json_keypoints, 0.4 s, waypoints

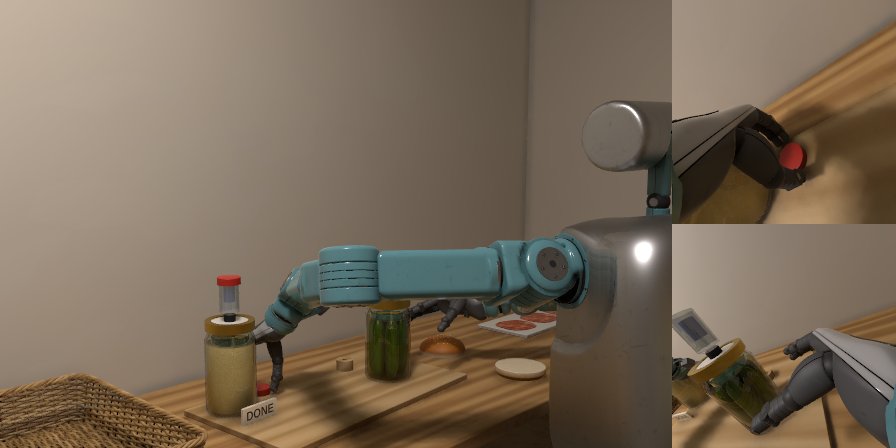R 501 236 114, -25 91 -34, 97 26 0, 96, tips 16 -12 123, 21 104 125, 4 106 126. L 471 602 33, 0 0 -100, -71 -70 0, 50, tips 15 -14 124, 21 -79 125, 4 -80 125. Base. Camera -959 930 529, 94 -32 -13, -32 -95 -1
{"right": {"points": [530.4, 126.8, 155.6, 444.9, 220.4, 114.4, 556.9, 250.7, 114.2], "thumb": [15.5, -12.1, 123.0], "index": [21.4, 104.3, 124.7], "middle": [4.4, 106.1, 125.6]}, "left": {"points": [471.1, 601.9, 152.8, 446.3, 577.4, 32.7, 496.3, 626.8, 32.9], "thumb": [15.4, -14.3, 124.3], "index": [20.7, -79.4, 125.3], "middle": [3.8, -79.8, 125.0]}, "base": [0.0, 0.0, 0.000]}

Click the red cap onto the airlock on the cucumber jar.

{"right": {"thumb": [15.4, -12.4, 123.3], "index": [21.5, 105.3, 124.7], "middle": [4.4, 106.1, 125.7]}, "left": {"points": [471.3, 601.5, 146.2, 451.2, 581.6, 26.1, 492.0, 621.8, 26.3], "thumb": [15.4, -19.6, 124.3], "index": [20.7, -71.4, 125.3], "middle": [3.8, -71.6, 125.0]}, "base": [-0.1, -0.1, 0.000]}
